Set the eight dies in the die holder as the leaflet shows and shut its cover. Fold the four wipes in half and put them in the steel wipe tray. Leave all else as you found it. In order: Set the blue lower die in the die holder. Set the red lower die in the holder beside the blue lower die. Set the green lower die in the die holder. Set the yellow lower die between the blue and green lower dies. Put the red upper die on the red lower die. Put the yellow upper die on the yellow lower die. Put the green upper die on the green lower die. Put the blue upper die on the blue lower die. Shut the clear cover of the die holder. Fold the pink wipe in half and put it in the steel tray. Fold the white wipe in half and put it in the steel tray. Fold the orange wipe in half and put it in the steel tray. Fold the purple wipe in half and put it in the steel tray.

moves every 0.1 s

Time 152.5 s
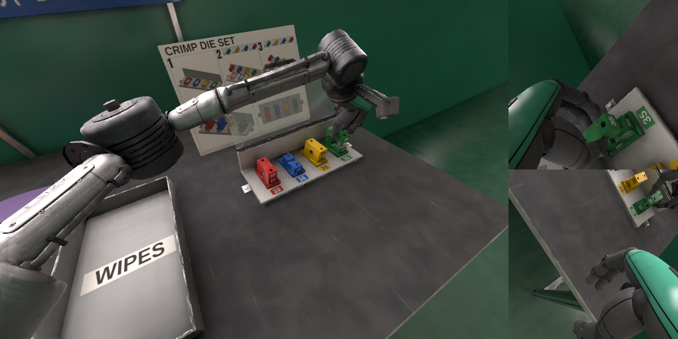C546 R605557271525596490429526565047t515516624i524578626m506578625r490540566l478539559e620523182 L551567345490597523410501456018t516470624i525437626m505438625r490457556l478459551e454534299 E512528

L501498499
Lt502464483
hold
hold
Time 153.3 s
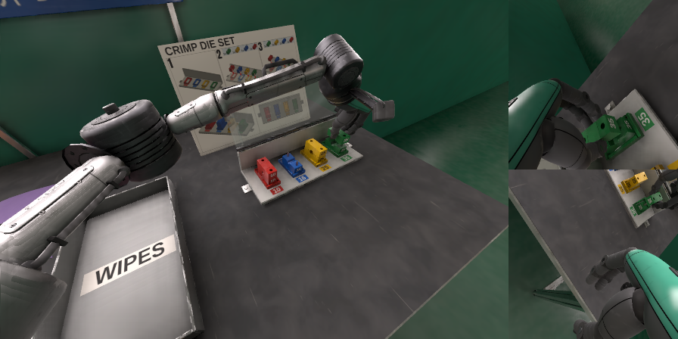C546 R605557271525596490429526565047t515516624i524578626m506578625r490540566l478539559e620523182 L551568345493597524409504458018t514470624i525438625m505437625r490457556l478459551e453535299 E512528

L500503499
L500503500
L500504500
L500505500
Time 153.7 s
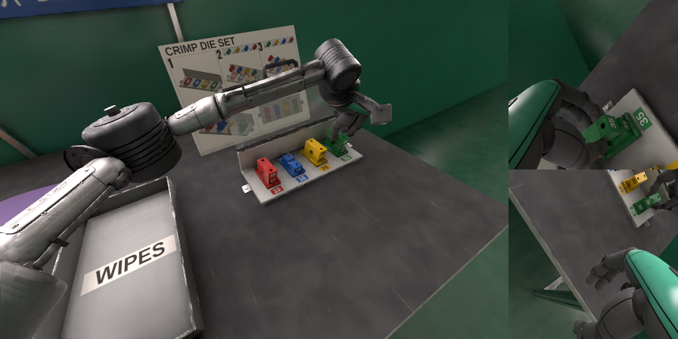C546 R605557271525596490429526565047t515516624i524578626m506578625r490540566l478539559e620523182 L551570345493597524409504458018t514470624i525438625m505437625r490457556l478459551e453536300 E512528

L500506500
L500504500
L500502499
Lt506463483i496521491e499497500
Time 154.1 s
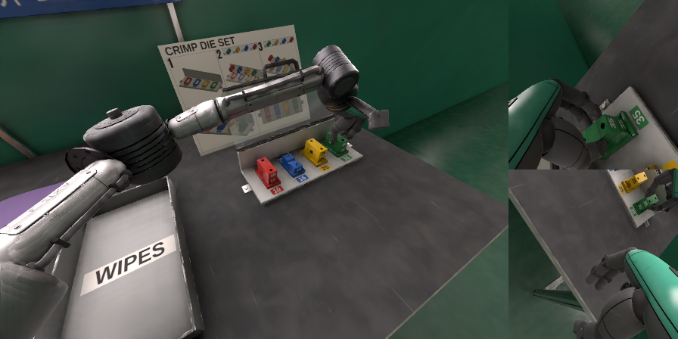C546 R605557271525596490429526565047t515516624i524578626m506578625r490540566l478539559e620523182 L551571345493597524409504458018t514470624i525438625m505437625r490457556l478459551e452537299 E512528

hold
hold
L501501499500498500500i495522490
L501502499500496500500
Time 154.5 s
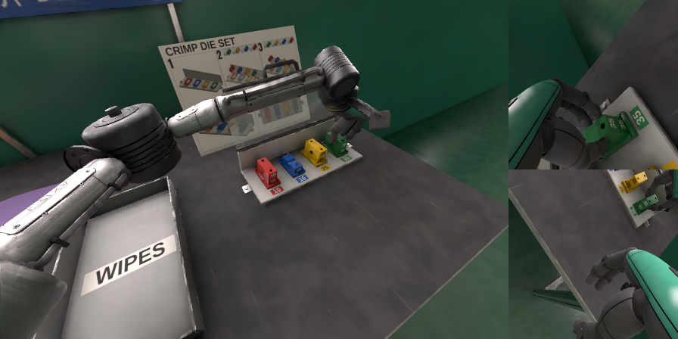C546 R605558271525596490429526565047t515516624i524578626m506578625r490540566l478539559e620523182 L551571345493597524410504456018t514471624i525439625m505437625r490457556l478459551e452537300 E512528

L501502499500497500500
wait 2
Lt503480493i498511496m500509496
L500501499t500499500i500500501m500501500
Lt500501500i500499500m500499500
Lt500501500i500498500m500498500
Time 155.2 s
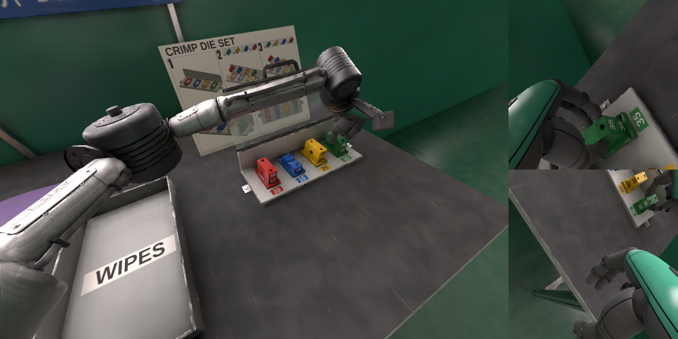C546 R605558271525596490429526565047t515516624i524578626m506578625r490540566l478539559e620523182 L551571345492597524411504455021t513473624i524438626m506436626r490457556l478459551e453536299 E512528

L500501500t501501499i500498499m500498499
L500499500t501502500i500497500m500497500
L501493499t502507500i500492500m500492500r500501504l500501503
L501487496t502512500i500487500m500488500
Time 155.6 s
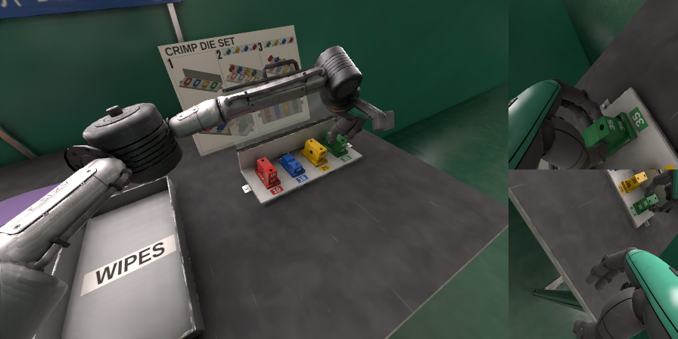C546 R605557271525596490429526565047t515516624i524578626m506578625r490540566l478539559e620523182 L551571345492597524411504455028t514476624i524434625m506432625r490457556l478459551e453536299 E512528

L502484489t501510500i499488500m500489500r500502507l501502506
L500484481m501494500
L488486474500502501500t500501500r500500504l500500503
L474490470500505503500r500500502l500500502
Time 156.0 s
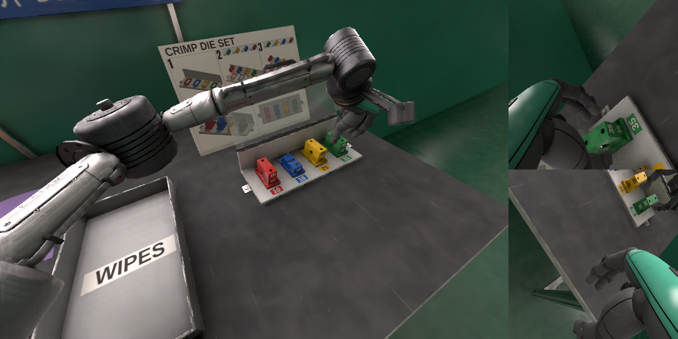C546 R605558271525596490429526565047t515516624i524578626m506578625r490540566l478539559e620523182 L551565339492597524411504455048t514485624i524422625m506422625r490459563l479461557e450534300 E512528

L464495470499508503500r500500502e462497502
L460498472499510503500
L457499475499513502500r500500502l501500501
L456501477499515501500r500501501
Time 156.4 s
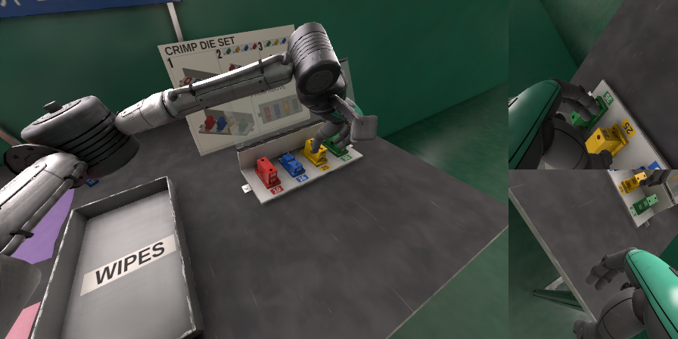C546 R605557271525596490429526565047t515516624i524578626m506578625r490540566l478539559e620523182 L534563325492596525405501469048t515485624i523422625m507422625r490459565l478461559e432534299 E512528

L454501479499516501500
L453501479499516501500
L453500479499516501500
L454500479499517501500e453502477
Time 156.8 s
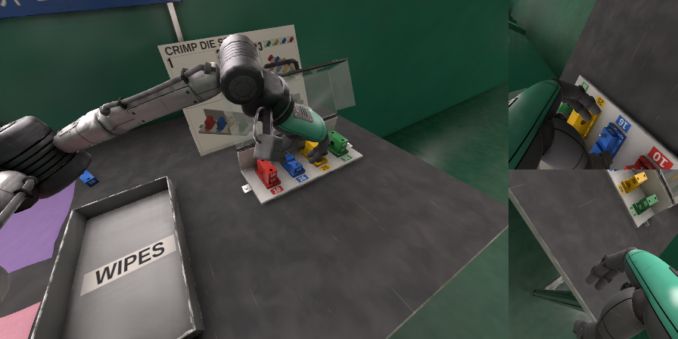C546 R605557271525596490429526565047t515516624i524578626m506578625r490540566l478539559e620523182 L515563316498596527400500491048t515485624i523422625m507422625r490460566l479461559e412537293 E512528

L454500480499518500500
L453500481499518500500
L452500483499515501500
L452499488499512501500
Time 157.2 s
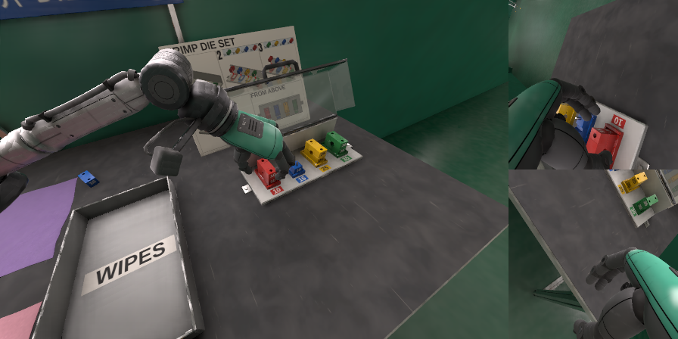C546 R605558271525596490429526565047t515516624i524578626m506578625r490540566l478539559e620523182 L496564308504596527401500516048t515485624i523422625m507422625r490460566l479461559e393538281 E512528

L452499496
L452500504499500500500
L451500509499496500500
L450499510499496501500
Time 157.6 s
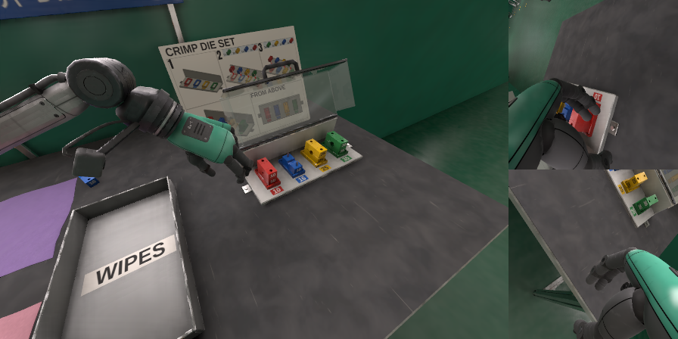C546 R605558271525596490429526565047t515516624i524578626m506578625r490540566l478539559e620523182 L476564308505596526402500518048t515485624i523422625m507422625r490460566l479461559e380536264 E512528

L450499509499495501500
L451500508500493501500
L453500508500489501500
L456500508500485500500
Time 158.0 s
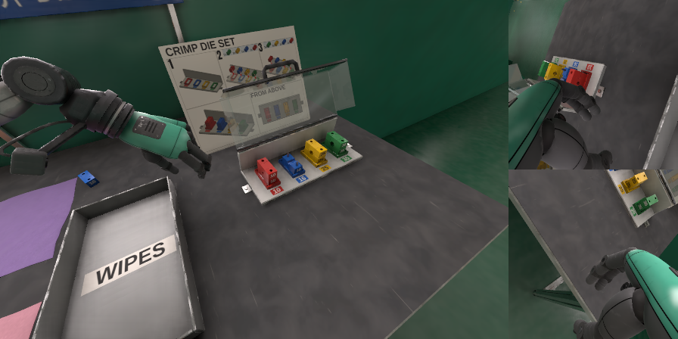C546 R605558271525596490429526565047t515516624i524578626m506578625r490540566l478539559e620523182 L455563312502597526400500508048t515485624i523422625m507422625r490460566l479461559e372531247 E512528

L457500508500483500500e492492465
L457501508500483501500e495494468
L457500508500483501500e497492470
L457501507499483500500
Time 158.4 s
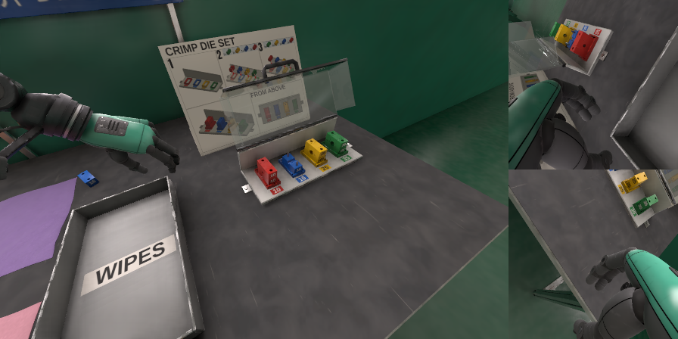C546 R605557271525596490429526565047t515516624i524578626m506578625r490540566l478539559e620523182 L437564315495597526401500483048t515485624i523422625m507422625r490460566l479461559e370527233 E512528

L457500507500483500500
L457500507500483501500
L457500508500483501500
L457501508500483500500
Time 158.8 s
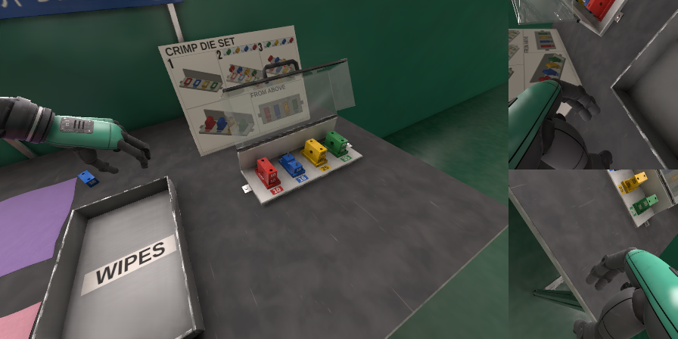C546 R605557271525596490429526565047t515516624i524578626m506578625r490540566l478539559e620523182 L419564318489597523409500459048t515485624i523422625m507422625r490460566l479461559e370524223 E512528

L458502507500483500500
L460503507500483501500
L461504507500483501500
L461505507500482501500e501498492
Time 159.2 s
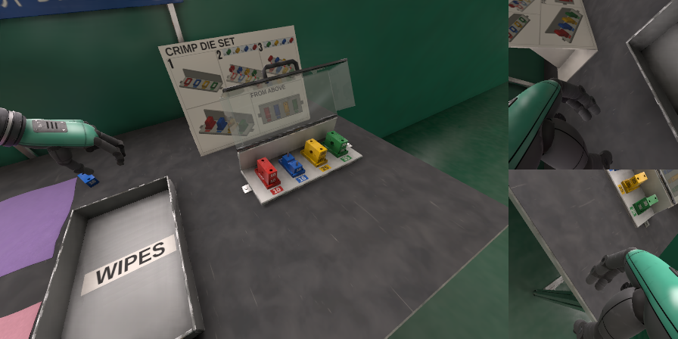C546 R605557271525596490429526565047t515516624i524578626m506578625r490540566l478539559e620523182 L401565321484597520422500438048t515485624i523422625m507422625r490460566l479461559e371521218 E512528

L461505507500483500500
L461504507501483500500
L461508506501485501500
L464510506500487501500
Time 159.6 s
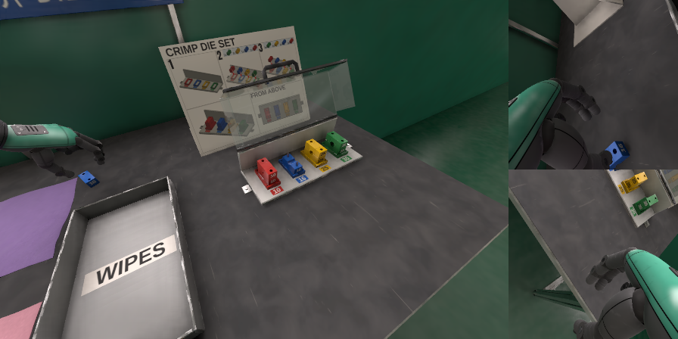C546 R605558271525596490429526565047t515516624i524578626m506578625r490540566l478539559e620523182 L384568324480597516439500421048t515485624i523422625m507422625r490460566l479461559e371520216 E512528

L471513505500492501500
L479515503
L489510502
hold
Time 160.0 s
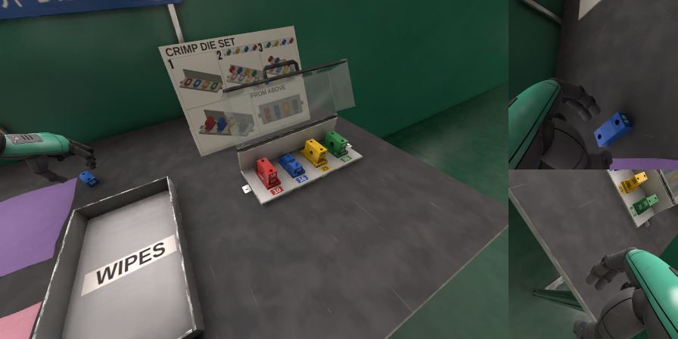C546 R605558271525596490429526565047t515516624i524578626m506578625r490540566l478539559e620523182 L375573325478597514445500417048t515485624i523422625m507422625r490460566l479461559e371521217 E512528

hold
hold
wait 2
L501500500
hold
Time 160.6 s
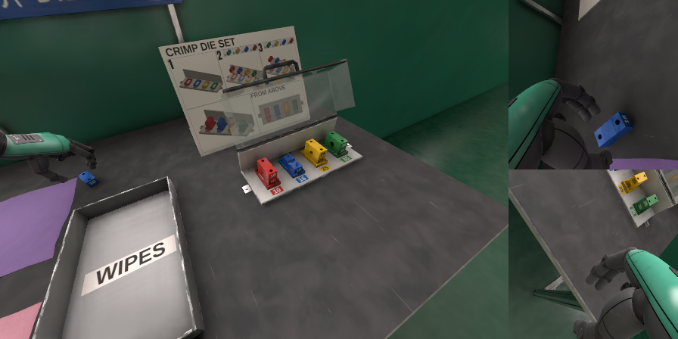C546 R605558271525596490429526565047t515516624i524578626m506578625r490540566l478539559e620523182 L375573326478596514445500417048t515485624i523422625m507422625r490460566l479461559e371521217 E512528

hold
hold
L500503500
L501508500
L502512501
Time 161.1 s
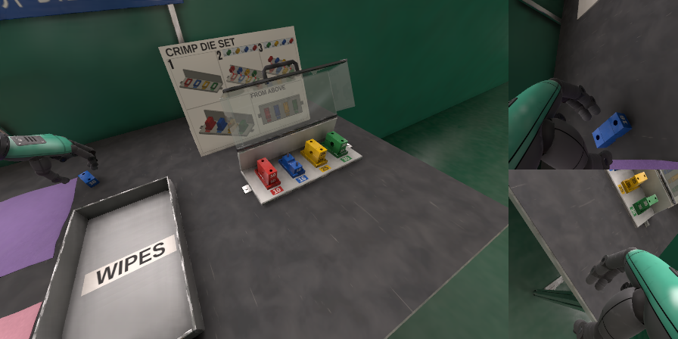C546 R605558271525596490429526565047t515516624i524578626m506578625r490540566l478539559e620523182 L375575326478596514445500417048t515485624i523422625m507422625r490460566l479461559e371521217 E512528

L502514501
L501513501
L501509500
L500505500
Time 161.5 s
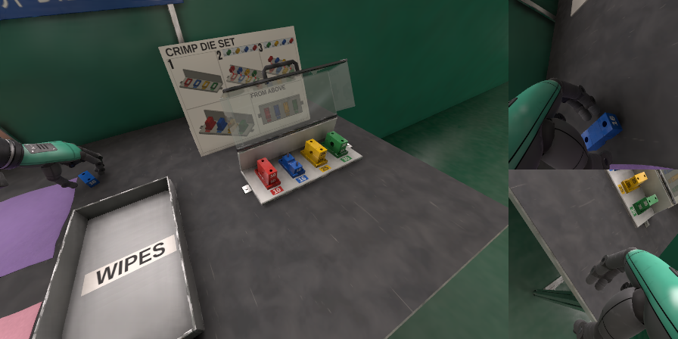C546 R605558271525596490429526565047t515516624i524578626m506578625r490540566l478539559e620523182 L376580326478596514445500417048t515485624i523422625m507422625r490460566l479461559e371521218 E512528

L500501500
hold
hold
Lt500495500i500505500m500505500
hold
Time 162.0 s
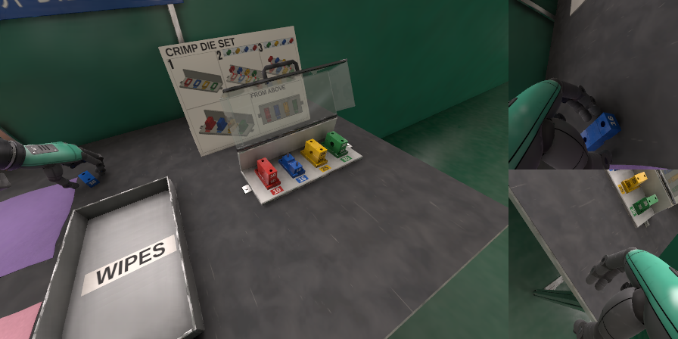C546 R605558271525596490429526565047t515516624i524578626m506578625r490540566l478539559e620523182 L376580326478596514445500417044t515483624i523424625m507424625r490460566l479461559e371521218 E512528

Li500505500m500505500
Lt500496500i500505500m500505500
Li500505500m500505500
Lt500497500i500505500m500505500
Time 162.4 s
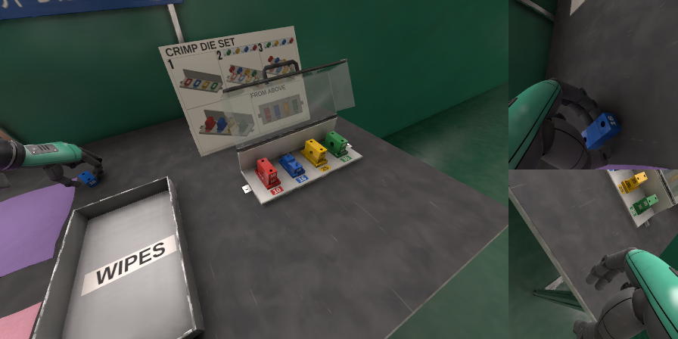C546 R605558271525596490429526565047t515516624i524578626m506578625r490540566l478539559e620523182 L376580326478596514445500417033t515478624i523431625m507431625r490460566l479461559e371521218 E512528

Lt500497500i500505500m500505500
Lt500496500i500505500m500505500
Li500505500m500505500
Lt500496500i500503500m500501500
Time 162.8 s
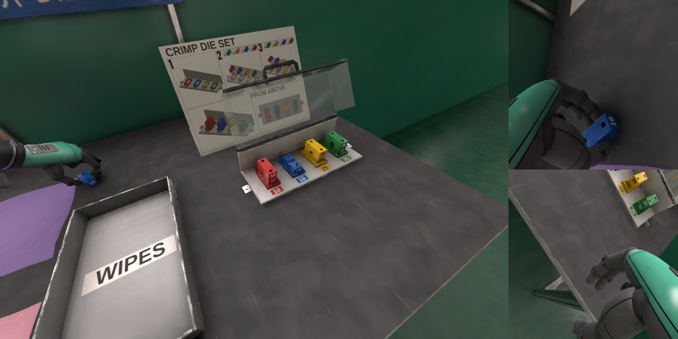C546 R605558271525596490429526565047t515516624i524578626m506578625r490540566l478539559e620523182 L376580326478596514445500417024t515474624i524436626m507436626r490460566l479461559e371521218 E512528

Lt500496501i500500499
Lt500496501i500499500
Lt500495499i500504499m500504499
Lt502481493i499512497m499511496r500499498l500500498
Lt504468486i497519494m499518492r500500497
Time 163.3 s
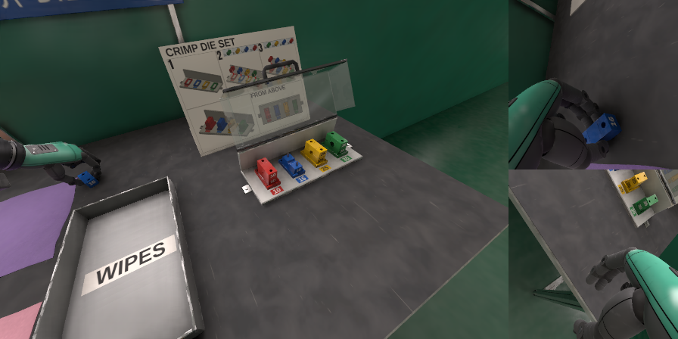C546 R605558271525596490429526565047t515516624i524578626m506578625r490540566l478539559e620523182 L376580326478596514445500417020t515471624i524437625m507436625r490460565l479461559e371521218 E512528

Lt504464483i497520493m499519491l500500497
Lt504463483i497520492m499519491r500500497
Lr500500497l501499498
Ll501499498
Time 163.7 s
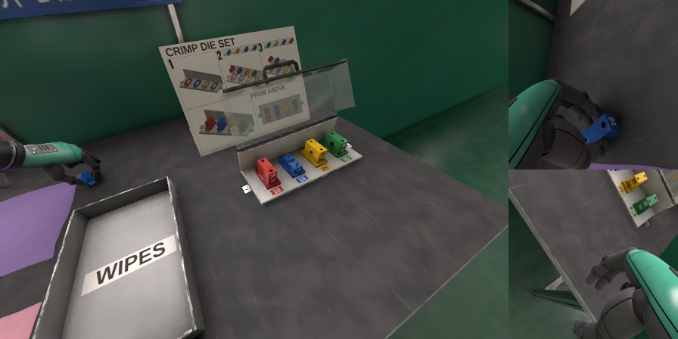C546 R605558271525596490429526565047t515516624i524578626m506578625r490540566l478539559e620523182 L376580326478596514445500417018t515470624i524438625m508437625r491460562l479460556e371521218 E512528

Lr500500497l500499498
hold
L500494500r499500497l500500498
L500482500
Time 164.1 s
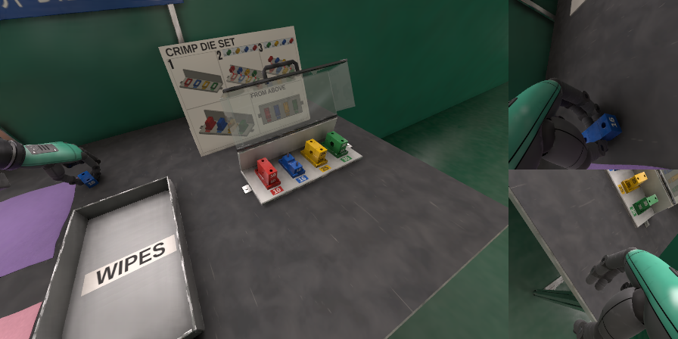C546 R605558271525596490429526565047t515516624i524578626m506578625r490540566l478539559e620523182 L376580326478597514445499417018t515470624i524438625m508437625r490460559l479459553e371521218 E512528

L505473499500502500500t505463483r500499498l500499498
L515471496500505500500
L526477494500510500500
L535485493500514500500r499499499l500499499
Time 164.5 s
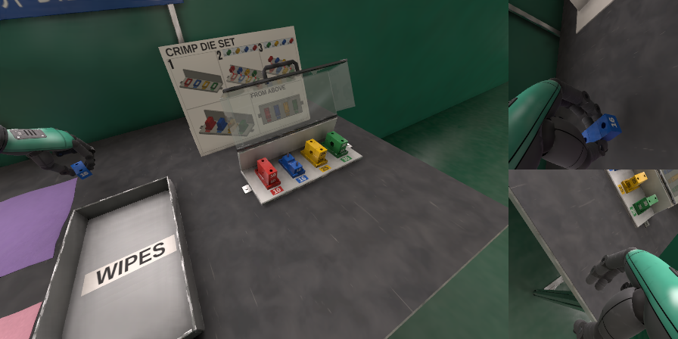C546 R605558271525596490429526565047t515516624i524578626m506578625r490540566l478539559e620523182 L382569325479596516439500421018t515470624i525438625m508437625r491459557l478458552e371520217 E512528

L541490492500516499500
L543492491500516499500
L542492491500516500500t506463483r500498499e499506505
L542492491499516500500e498508508
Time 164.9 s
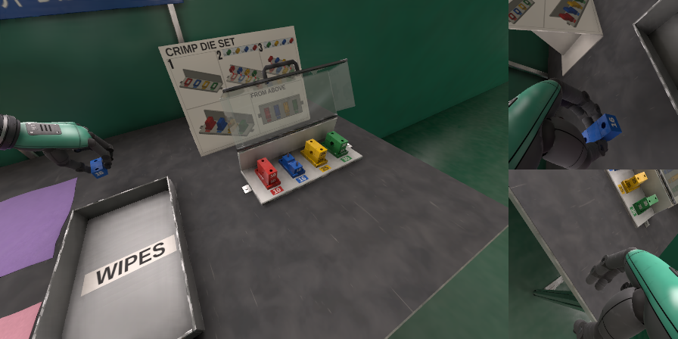C546 R605558271525596490429526565047t515516624i524578626m506578625r490540566l478539559e620523182 L399566322483596521422500437018t515470624i525438625m508437625r490458556l478458551e371522217 E512528

L542494492499517499500
L542496493500517499500
L542498492500516500500
L542498492500516500500
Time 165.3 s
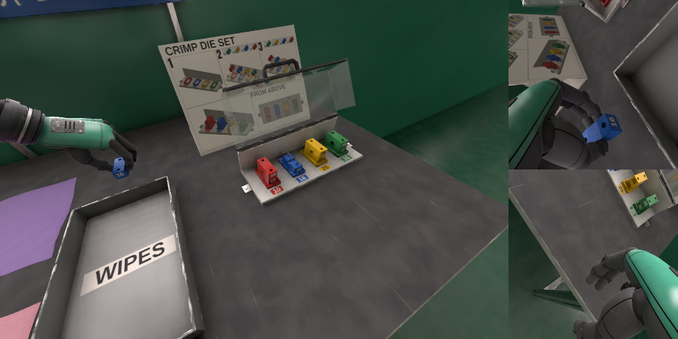C546 R605557271525596490429526565047t515516624i524578626m506578625r490540566l478539559e620523182 L417564318488596524409499458018t515470624i525438625m508437625r490457555l478458551e370524222 E512528

L542498492500517499500
L542498492500517499500
L542498493499516500500
L541498493499516500500
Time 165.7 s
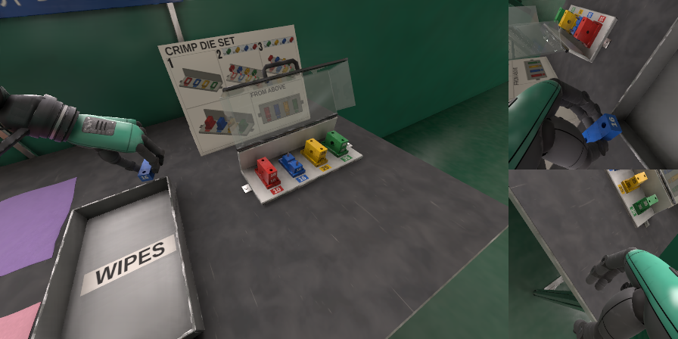C546 R605557271525596490429526565047t515516624i524578626m506578625r490540566l478539559e620523182 L435564315494597525402499481018t515470624i525438625m508437625r490457555l478458551e370526232 E512528

L541498493500516499500
L542499492500516499500
L543499492500516500500
L543498492500515500500
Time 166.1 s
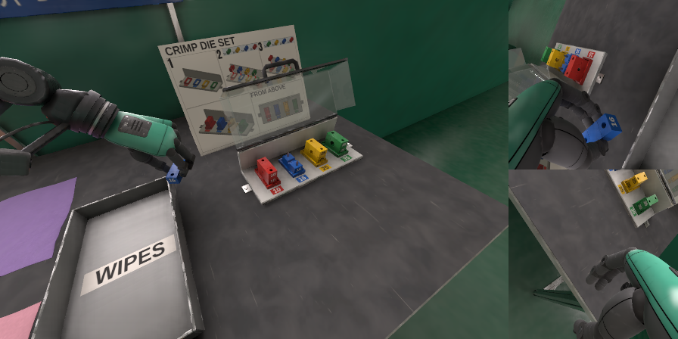C546 R605557271525596490429526565047t515516624i524578626m506578625r490540566l478539559e620523182 L453563312500597526400499505018t515470624i525438625m508437625r490457555l478458551e372530246 E512528

L544498493500511499500
L545499493500506499500
L546499492500503500500e518508537
L547498492500502500500
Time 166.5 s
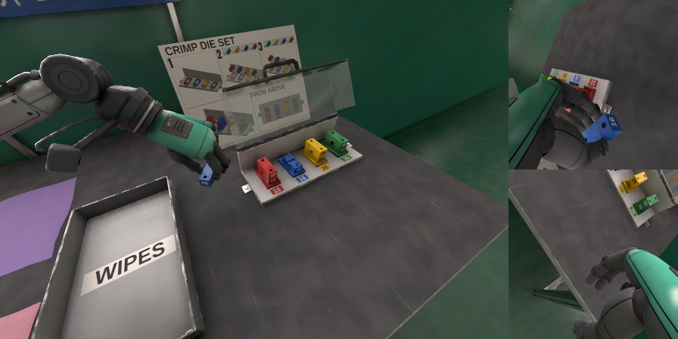C546 R605557271525596490429526565047t515516624i524578626m506578625r490540566l478539559e620523182 L472563309503597525401499516018t515470624i525438625m508437625r490457555l478458551e378535262 E512528

L546499493501502499500
L545500493501502499500
L540499497500498499500
L531499504500491499500
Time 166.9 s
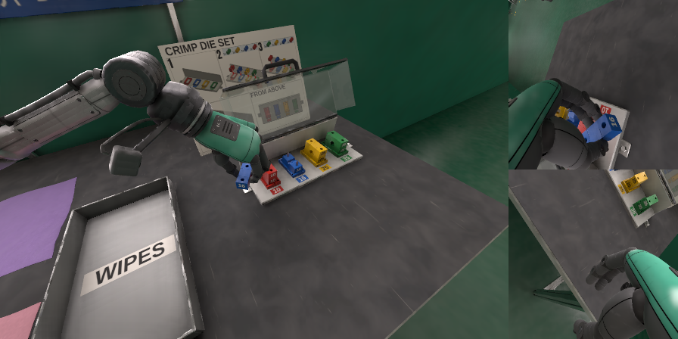C546 R605557271525596490429526565047t515516624i524578626m506578625r490540566l478539559e620523182 L491563307504597525401499517018t515470624i525438625m508437625r490457555l478458551e390538277 E512528

L524499509501486499500t506463482i496520492
L520499512501484499500e516496515
L520499513501483499500
L520499513501483499500
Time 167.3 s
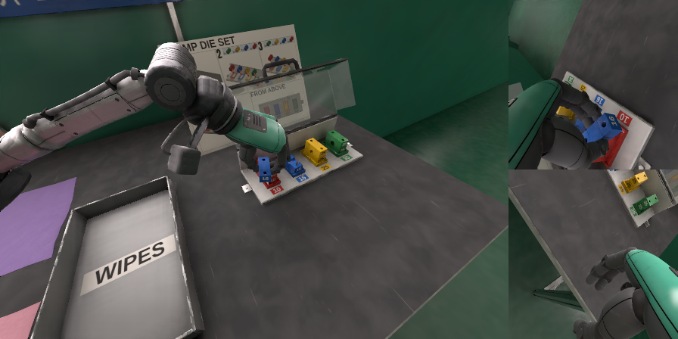C546 R605557271525596490429526565047t515516624i524578626m506578625r490540566l478539559e620523182 L501563312499597526400500495018t516470624i524438625m507438625r490457555l478458551e398537285 E512528

L520499512501483499500
L519500512501483500500
L519500513501483500500
L520500513501483500500
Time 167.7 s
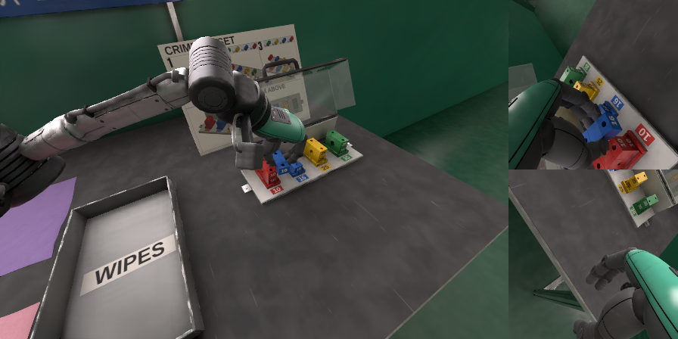C546 R605557271525596490429526565047t515516624i524578626m506578625r490540566l478539559e620523182 L509563317493596525404500471018t517470624i524437625m507438625r490457555l478458551e407537291 E512528

L520499515501485499500
L519501519501487499500
L515504521501491500500
L510507520
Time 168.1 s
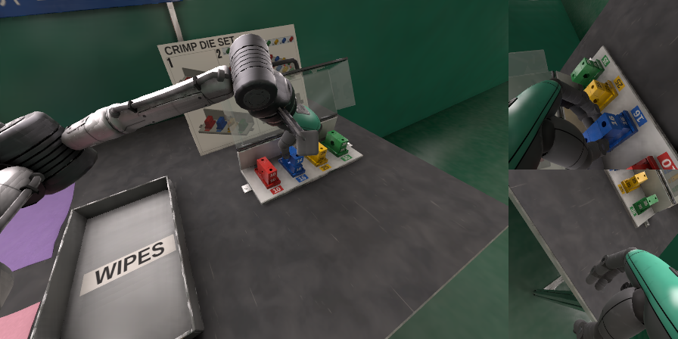C546 R605557271525596490429526565047t515516624i524578626m506578625r490540566l478539559e620523182 L517564325489596524411501454018t517470624i524437625m507438625r490457555l478458551e418536296 E512528

L505506515
L501503507
hold
hold
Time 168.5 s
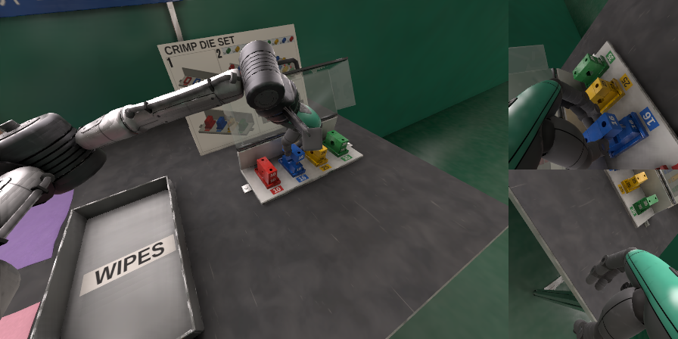C546 R605557271525596490429526565047t515516624i524578626m506578625r490540566l478539559e620523182 L518566329488596524412501453018t517470624i524437625m507438625r490457555l478458551e420537296 E512528

L500499500
L500500500500501500500t503464483m498518492e499497499
L500501499499502500500e498498499
L500501499499503500500e498499499
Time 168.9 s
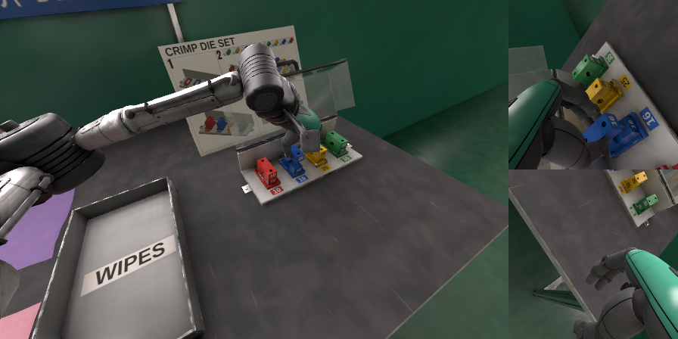C546 R605558271525596490429526565047t515516624i524578626m506578625r490540566l478539559e620523182 L518567329489596525411501455018t516470624i524437625m508438625r490457555l478458551e419537296 E512528

L500503499
L500501500
L500502499
L500502499
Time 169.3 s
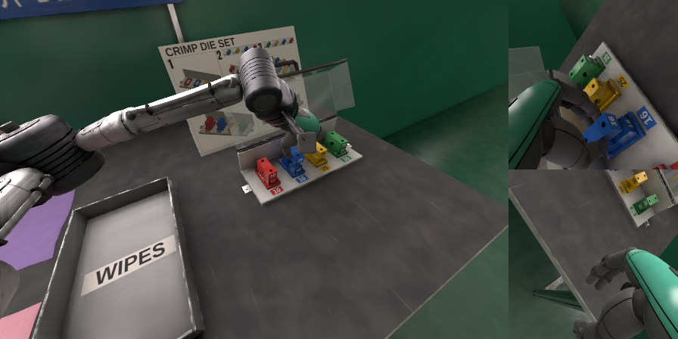C546 R605558271525596490429526565047t515516624i524578626m506578625r490540566l478539559e620523182 L518568329489596524410501456018t516470624i524437625m508437626r490457555l478458551e419538296 E512528

L499503499
L499503500
L500504500
L500505500
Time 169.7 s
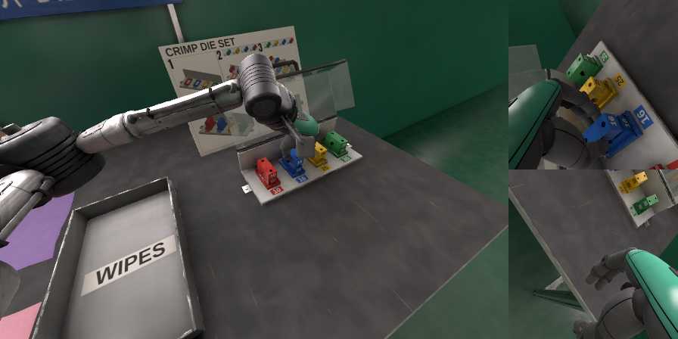C546 R605558271525596490429526565047t515516624i524578626m506578625r490540566l478539559e620523182 L518570329489596524410501456018t516470624i524437625m508437626r490457555l478458551e419538296 E512528

L500505500
L500504500
hold
hold
